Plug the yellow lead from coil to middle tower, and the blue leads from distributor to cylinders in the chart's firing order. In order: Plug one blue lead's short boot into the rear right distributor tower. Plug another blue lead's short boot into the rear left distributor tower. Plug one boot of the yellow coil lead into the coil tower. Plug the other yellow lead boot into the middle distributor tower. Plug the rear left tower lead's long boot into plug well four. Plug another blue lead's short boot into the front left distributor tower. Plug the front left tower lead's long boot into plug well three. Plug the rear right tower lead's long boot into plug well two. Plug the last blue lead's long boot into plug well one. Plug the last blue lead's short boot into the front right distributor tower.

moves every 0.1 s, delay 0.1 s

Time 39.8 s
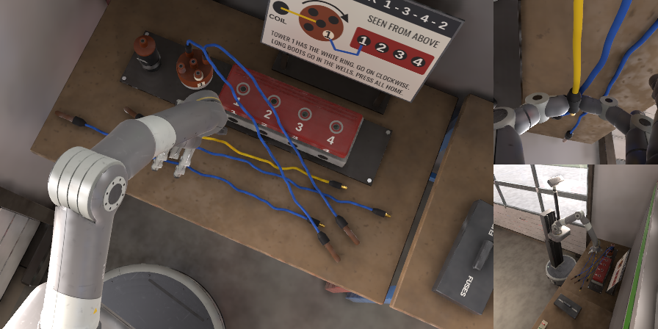C577 R447857354465593512494511401010t500479657i530600674m500513662r470592677e433716289

R453476490511485491500t500511495m500480487r500502499
R453476491511485492500t500512494i500498501m500477485r500502499
R452476490511486493500t500514493m500475483r500502499
R453476490511488493500t500515492m500473481
R453475489511489494500t500517491m500471479
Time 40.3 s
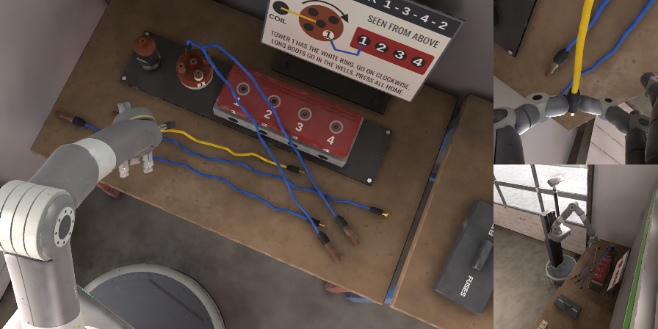C577 R423845348474593525522531408010t500480657i530594677m500513662r470594677e423701274

R453474489511489494500
R455473488511489493500t500514493i500499500m500475483r500499501
R455472487511490493500t500510495i500497501m500480487r500497501
R456471487512491493500t500507497i500498501m500484491
R457470489512491493500i500500501r500499500
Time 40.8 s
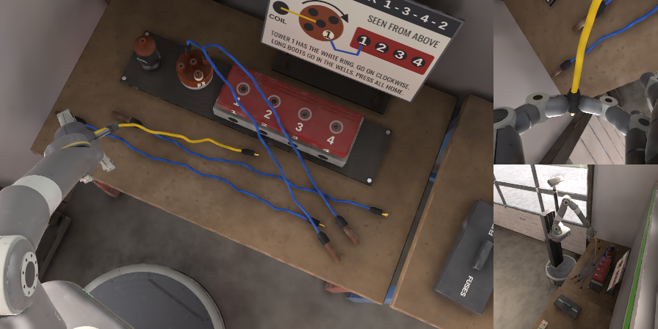C577 R395828341479588542547547425010t500480657i530592677m500513662r470592677e416688250

R458468491513491491500i500501500r500502499
R461467495515492490500i500502499e497492470
R471467506516494488500t500509496m500483489r500502499
R486469519517497485500
R501477532514500484500t500511495m500480487r500502500
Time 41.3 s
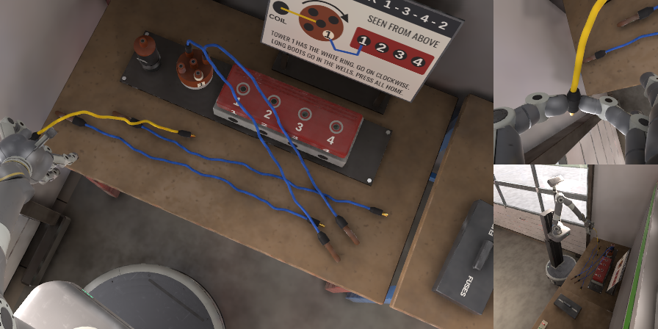C577 R377812338486578561564554446010t500479657i530594677m500513662r470593677e414684237

R518487540511504484500t500512494m500477485r500501500
R529497543508505485500t500514493m500475483
R533504542506506485500t500516492m500473481
R535508540504507486500t500517491m500471479
R535511539503507486500
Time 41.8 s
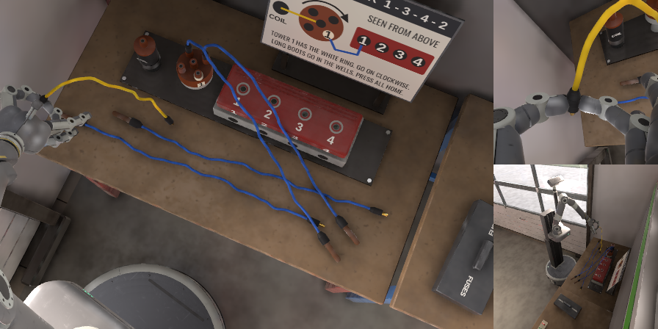C577 R388806362514564576577541451010t500480657i530594676m500513662r470594676e410690253

R536513538503507486500
R536514537503507487500
R537514537502507487500
R537514537502507486500
R537515538503507486500
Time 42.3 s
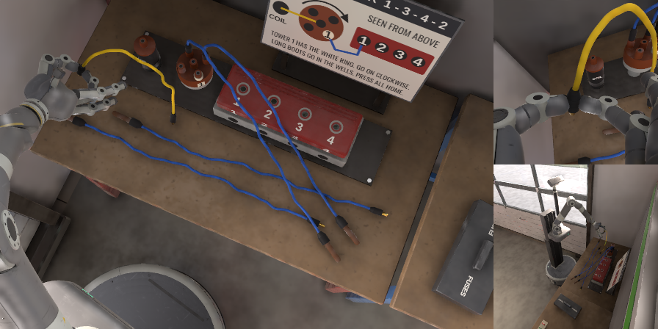C577 R406812381536555575578525443010t500480657i530594676m500513662r470594676e406699270

R537515538503508486500
R538515537503508485500
R536515536503507485500
R532516534502506486500
R527517528502505487500
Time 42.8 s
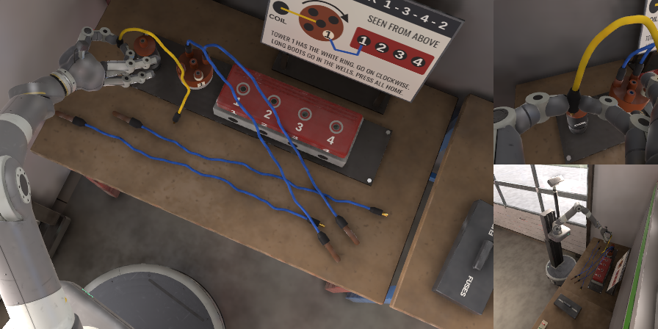C577 R427821404562537570573505432010t500480657i530594676m500513662r470594676e401724294

R517518517501503491500
R507516507500501495500
R503509502
Rt500516491m500473481
Rt500512493i500497501m500477485r500497501
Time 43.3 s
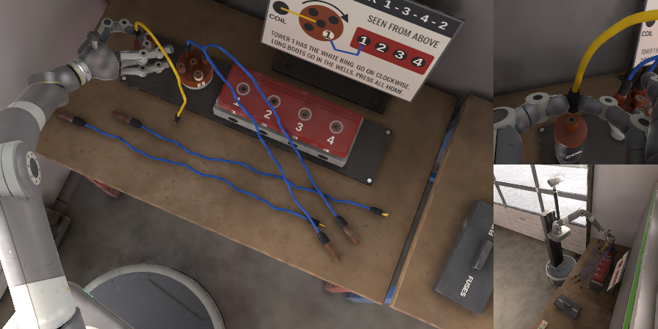C577 R433828411568529567571498429010t500480657i530594676m500513662r470594676e398734300

Rt500509496i500495502m500482490r500495502
Rt500508497i500498501m500484491r500497501
Rt500508496i500501500r500501500
hold
R500502499499500500500
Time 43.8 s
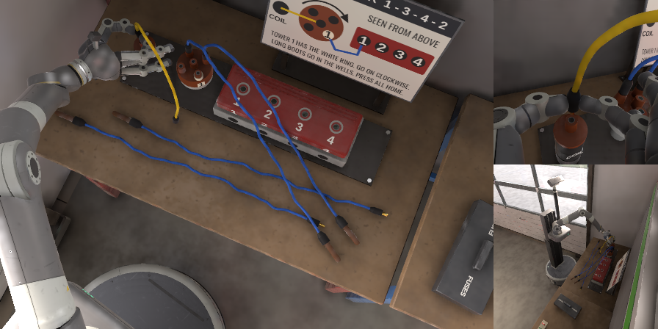C577 R433828411568529567571498429010t500479658i530592678m500513662r470591678e399734300

R499507499497500499500i500501499r500501499
R499509499497500499500
R500508500
R502506501
R503506502
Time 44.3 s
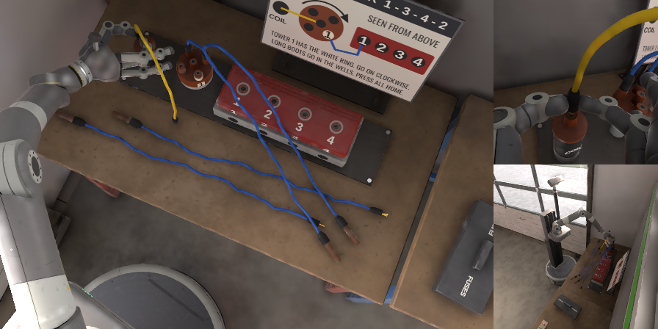C577 R433831411569530566571495429010t500479657i530593676m500513662r470593676e398737301

R502506502
R501507500
R501507499t500510495i500501500m500482488r500501500
Rt500512494m500479486
Rt500514493m500477484
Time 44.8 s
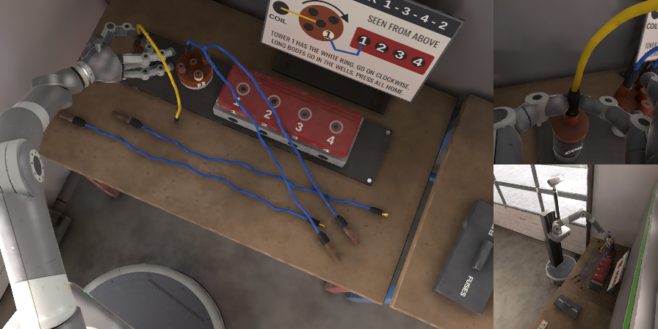C577 R434834411568530566571495429010t500479657i530594676m500513662r470594676e398739302

Rt500515492m500474483
Rt500517491m500472481
Rt500517490m500471479
hold
R501503500
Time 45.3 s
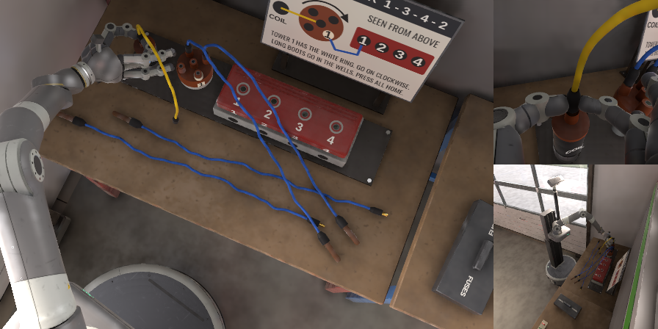C577 R434834411568530566571495429010t500480657i530595676m500512662r470595676e398739302

R501507499500500501500
R501513499
R501517499500500501500
R501519499
R501515499499500501500
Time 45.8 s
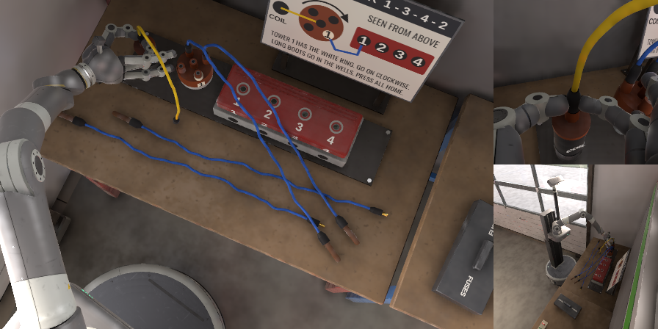C577 R434836412568530567571497429009t500480656i530595676m500513661r470595676e398741303

R501514499
R500510499
R500506499
R500503499
R501500499
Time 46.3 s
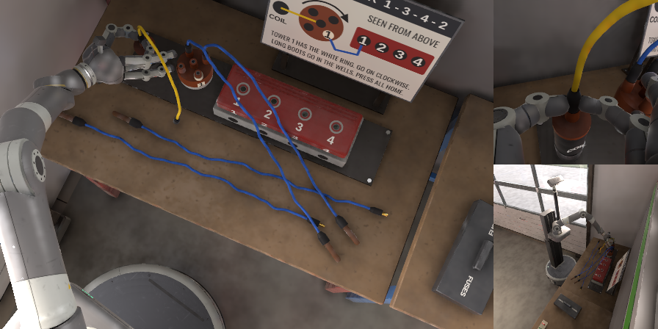C577 R434836412568531567571497429009t500480657i530595676m500513661r470595676e398740302

R501499499
hold
hold
hold
R500504499t500509496m500484491
R500507499t500500499m500499500
